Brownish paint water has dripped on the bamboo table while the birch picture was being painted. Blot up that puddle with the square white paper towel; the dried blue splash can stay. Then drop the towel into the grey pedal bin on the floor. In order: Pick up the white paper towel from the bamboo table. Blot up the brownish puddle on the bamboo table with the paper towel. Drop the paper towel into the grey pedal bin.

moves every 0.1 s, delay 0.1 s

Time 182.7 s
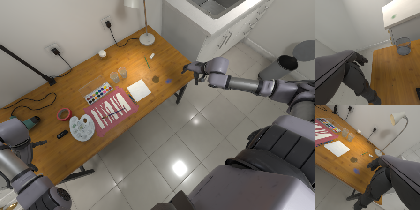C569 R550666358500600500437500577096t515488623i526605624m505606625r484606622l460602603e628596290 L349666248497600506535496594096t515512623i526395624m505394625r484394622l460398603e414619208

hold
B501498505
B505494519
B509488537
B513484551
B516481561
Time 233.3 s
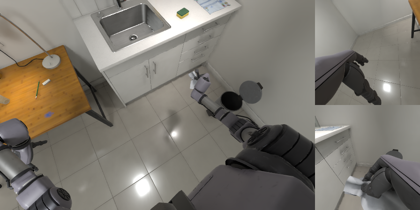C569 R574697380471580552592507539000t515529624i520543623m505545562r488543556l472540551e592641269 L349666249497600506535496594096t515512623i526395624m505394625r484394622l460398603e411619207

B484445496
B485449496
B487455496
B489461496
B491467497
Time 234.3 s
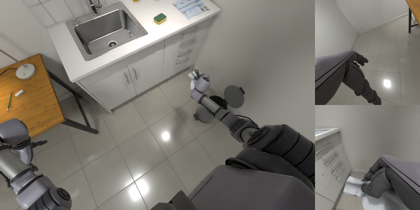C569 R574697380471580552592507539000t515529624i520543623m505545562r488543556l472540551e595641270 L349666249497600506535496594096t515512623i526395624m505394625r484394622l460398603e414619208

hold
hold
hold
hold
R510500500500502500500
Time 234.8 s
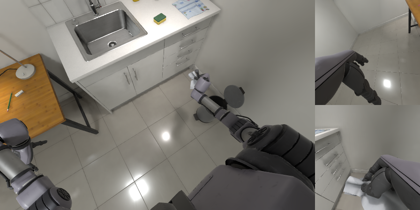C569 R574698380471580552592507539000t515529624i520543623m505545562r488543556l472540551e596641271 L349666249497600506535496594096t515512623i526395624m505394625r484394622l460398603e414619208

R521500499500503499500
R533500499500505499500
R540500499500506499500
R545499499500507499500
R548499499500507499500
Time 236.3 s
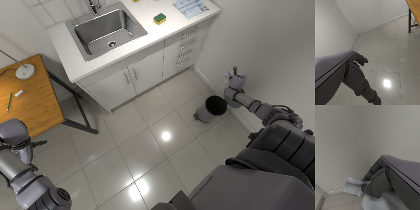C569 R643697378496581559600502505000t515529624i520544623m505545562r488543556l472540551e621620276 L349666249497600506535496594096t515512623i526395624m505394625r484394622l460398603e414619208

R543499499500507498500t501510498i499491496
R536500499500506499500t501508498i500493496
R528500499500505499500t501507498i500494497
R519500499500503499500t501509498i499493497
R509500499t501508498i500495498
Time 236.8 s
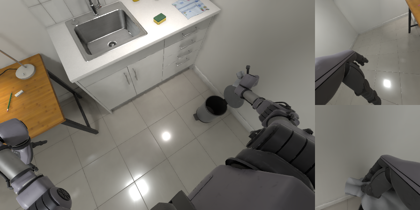C569 R663697377504581559600500494001t515528624i520543623m505545562r488543556l472540551e618620280 L349666249497600506535496594096t515512623i526395624m505394625r484394622l460398603e414619208

hold
R500500500500501500500
hold
hold
hold
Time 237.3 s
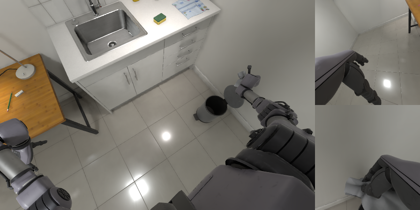C569 R665697377505581559600500492000t515528624i520542623m505545562r488543556l472540551e618620281 L349666249497600506535496594096t515512623i526395624m505394625r484394622l460398603e415619208

R500502500 L500503500
R500507500e500507500 L500507500e500507500
R500513500e502512500 L500512500e500514500
R500517500e502517499 L500517499e500519500
R500520500e500520500 L500521500e500520500
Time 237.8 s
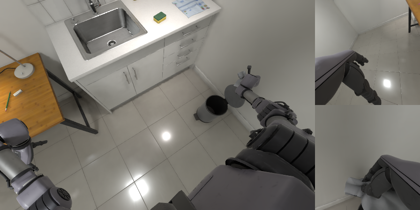C569 R665697377505581559600500492000t515528624i520542623m505545562r488543556l472540551e617620281 L349666248497600506535496594096t515512623i526395624m505394625r484394622l460398603e415618208

R500525500e495525502 L500525500e500521500
R500526500e493525503 L500525500e501521500
R500524500e497523501 L500523500e500521500
R500520500e501521500 L500521500e500521500
R501519501e501519500 L500520500e500520500
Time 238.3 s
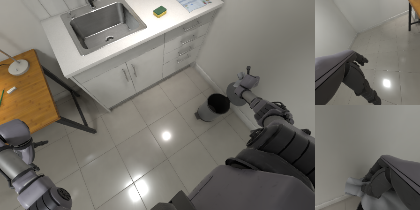C569 R665699377504581559600500492000t515528624i520542623m505545562r488543556l472540551e615621282 L349668248497600506535496594096t515512623i526395624m505394625r484394622l460398603e415618208

R500521501e500521500 L500521500e500521500
R499522500e500521500 L500521500e500521500
R500520500e501520499 L500520500e500521500
R501521500e501521500 L500521500e500521500
R501521500e500521500 L500521500e500521500
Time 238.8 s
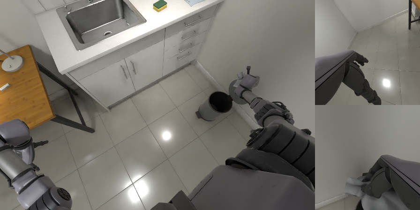C569 R665698377505581559600500492000t515528624i520542623m505545562r488543556l472540551e615621282 L349668248497600506535496594096t515512623i526395624m505394625r484394622l460398603e415618208

R500522500e499522500 L500522500e500521500
R499520500e501520499 L500520500e500521500
R500520500e502520499 L500520500e500521500
R500521500e500521500 L500521500e500521500
R500521500e500521500 L500521500e500521500
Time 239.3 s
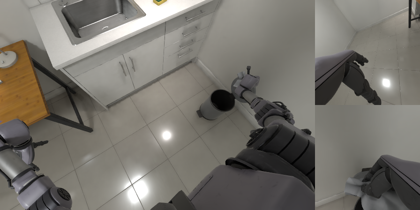C569 R665698377505581559600500492000t515528624i520542623m505545562r488543556l472540551e616621282 L349668248497600506535496594096t515512623i526395624m505394625r484394622l460398603e415618208

R500521500e500521500 L500521500e500521500
R500521500e501520500 L500520500e500521500
R500521500e500521500 L500521500e500521500
R500521500e500521500 L500521500e500521500
R500519500e502519499 L500519500e500520500
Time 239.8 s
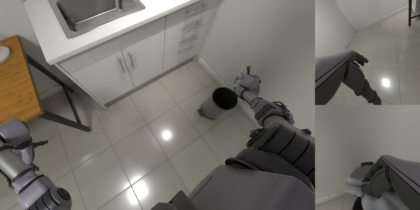C569 R665698377505581559600500492000t515528624i520542623m505545562r488543556l472540551e616621282 L349668248497600506535496594096t515512623i526395624m505394625r484394622l460398603e415618208

R500515500e507515498 L500516500e500521500
R500510500e507510498 L500510500e499516500
L500504500
hold
hold
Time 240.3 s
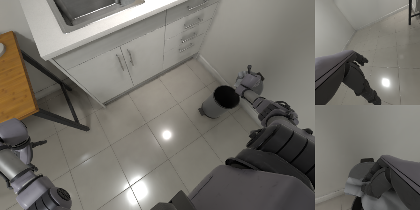C569 R665696377505581559600500492000t515528624i520542623m505545562r488543556l472540551e618620281 L349666248497600506535496594096t515512623i526395624m505394625r484394622l460398603e414619208

R500501500
hold
hold
R500503500 L500502500
R500507500e500506500 L500506500e500507500
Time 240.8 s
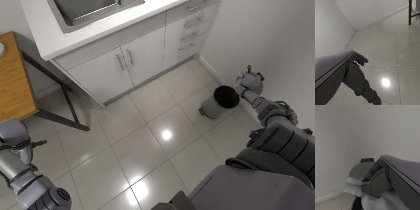C569 R665697377505581559600500492000t515528624i520542623m505545562r488543556l472540551e618620281 L349666248497600506535496594096t515512623i526395624m505394625r484394622l460398603e414619208

R500512500e502511499 L500512500e500513500
R500516499e502516499 L501517500e500518500
R500520500e499520500 L500520500e500519500
R500524500e495524502 L500524500e500521500
R500526500e494525502 L499526500e500521500
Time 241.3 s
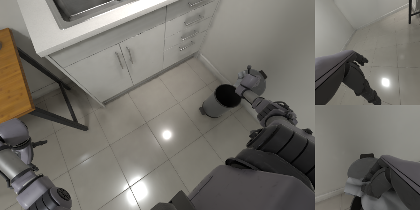C569 R665697377505581559600500492000t515528624i520542623m505545562r488543556l472540551e617619281 L349667248497600506535496594096t515512623i526395624m505394625r484394622l460398603e414618208

R500524500e496524502 L500524500e500521500
R500522500e499522501 L500521500e500521500
R500520500e501520500 L500520500e500521500
R500521500e500521500 L500521500e500521500
R500519500e501520500 L500520500e500521500
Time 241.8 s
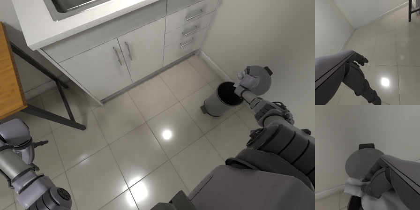C569 R665698377505581559600500492000t515528624i520542623m505545562r488543556l472540551e615621282 L349668248497600506535496594096t515512623i526395624m505394625r484394622l460398603e415618208

R500521500e500521500 L500521500e500521500
R501520500e501520500 L500520500e500521500
R500521500e500521500 L500521500e500521500
R500521501e499521501 L500521500e500521500
R500522500e499521501 L500521500e500521500
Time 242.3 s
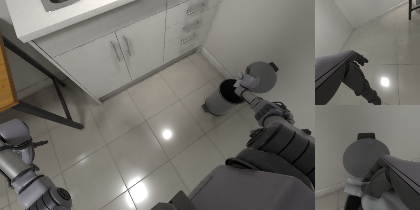C569 R665698377505581559600500492000t515528624i520542623m505545562r488543556l472540551e616621282 L349668248497600506535496594096t515512623i526395624m505394625r484394622l460398603e415618208

R500520500e502520499 L500520500e500521500
R500520500e501520500 L500521500e500521500
R500521500e500521500 L500521500e500521500
R500522500e500521500 L500521500e500521500
R500521500e501520500 L500520500e500521500
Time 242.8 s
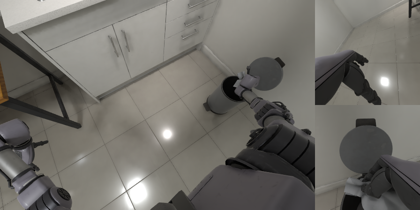C569 R665698377505581559600500492000t515528624i520542623m505545562r488543556l472540551e615621282 L349668249497600506535496594096t515512623i526395624m505394625r484394622l460398603e415618208

R500520500e501520500 L500520500e500521500
R500521500e500521500 L500522500e500521500
R500519500e501519500 L500520500e500521500
R500516500e505517498 L500516500e500521500
R500512500e507512498 L500512500e500518500
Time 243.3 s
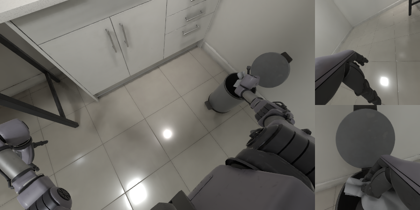C569 R665698377505581559600500492000t515528624i520542623m505545562r488543556l472540551e616621282 L349667249497600506535496594096t515512623i526395624m505394625r484394622l460398603e415618208

R500507500e504506499 Le500510500
L500502500
hold
hold
hold
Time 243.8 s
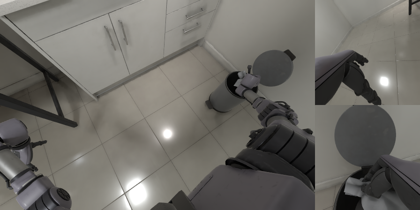C569 R665697377505581559600500492000t515528624i520542623m505545562r488543556l472540551e618620281 L349666248497600506535496594096t515512623i526395624m505394625r484394622l460398603e414619208

hold
hold
R500500500
R500501500
R500506500500499500500
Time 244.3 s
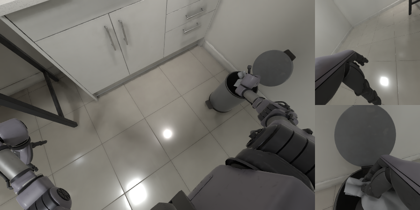C569 R665697377505581559600500492000t515528624i520542623m505545562r488543556l472540551e618620281 L349666248497600506535496594096t515512623i526395624m505394625r484394622l460398603e414619208

R500513500
R500516499
R499514500
R499508500t500504499i500502500m500500502r500499502l500499502
Rt500498500i501517504m500499506r500498506l501498505
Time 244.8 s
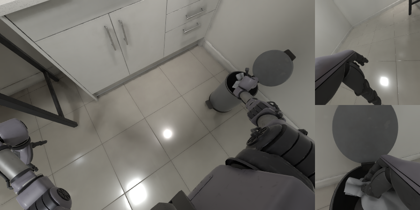C569 R665703377504581559600500493001t515528624i520542623m505545562r488543556l472540551e611625285 L349666248497600506535496594096t515512623i526395624m505394625r484394622l460398603e415619208

Rt500494501i502526504m500497509l500499506
Rt501493501i503529502m500499508r500499505l500500506
Ri502519499m500500506r500499505l500499504
Rt500497500i501509499r500499505l500499503
Ri500502500
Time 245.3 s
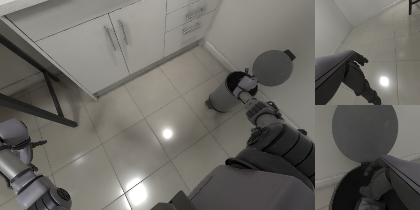C569 R665703377504581559600500493021t515522625i523571626m505543573r489540564l473538559e609626285 L349666248497600506535496594096t515512623i526395624m505394625r484394622l460398603e414619208

Rm500500501
hold
R500499500
R500491501t500496500i500504500
R500480503t500493500i501507500
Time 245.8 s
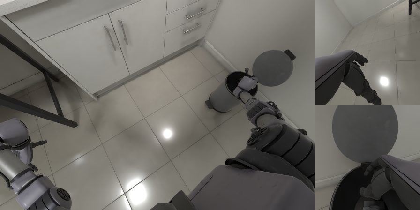C569 R665702377504581559600500493022t515521625i523572626m505543574r489540566l473538560e610625285 L349666248497600506535496594096t515512623i526395624m505394625r484394622l460398603e415619208

R500469507t500490500i501510500
R498462511t500489500i501511500
R495459517t500488500i501511500
R492458523t500489500i501511500
R490460528
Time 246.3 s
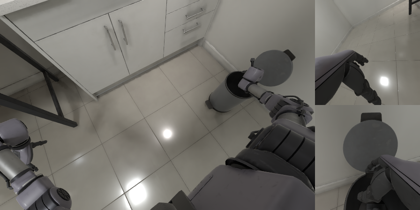C569 R663684383504581559600500493044t515506625i524587626m505543574r489540566l473538560e623612283 L349666248497600506535496594096t515512623i526395624m505394625r484394622l460398603e414619208

R490462531
R491468530
R493471528
R494479521
R496486514
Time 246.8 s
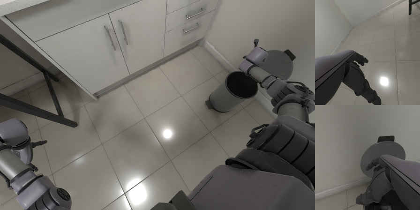C569 R659666398504581559600500493053t515500625i525593626m505543574r489540566l473538560e622605292 L349666248497600506535496594096t515512623i526395624m505394625r484394622l460398603e414619208

R498493507
R499498502500500500500
R500500500
hold
hold
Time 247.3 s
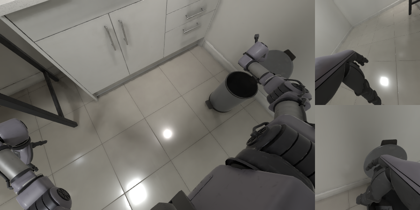C569 R658663401504581558600500493053t515500625i525593626m505543574r489540566l473538560e620605295 L349666248497600506535496594096t515512623i526395624m505394625r484394622l460398603e414619208

hold
hold
hold
hold
hold
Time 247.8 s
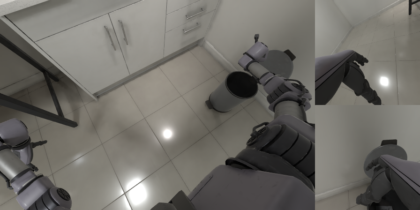C569 R658663401504581559600500493053t515500625i525593626m505543574r489540566l473538560e620605295 L349666248497600506535496594096t515512623i526395624m505394625r484394622l460398603e414619208

hold
hold
hold
hold
hold
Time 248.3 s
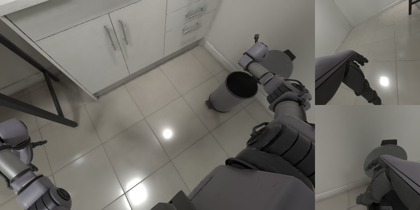C569 R658663401504581559600500493053t515500625i525593626m505543574r489540566l473538560e620605295 L349666248497600506535496594096t515512623i526395624m505394625r484394622l460398603e414619208

hold
hold
hold
hold
hold
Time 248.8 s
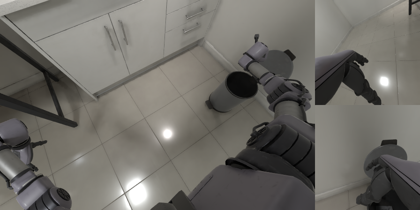C569 R658663401504581559600500493053t515500625i525593626m505543574r489540566l473538560e620605295 L349666248497600506535496594096t515512623i526395624m505394625r484394622l460398603e414619208

done
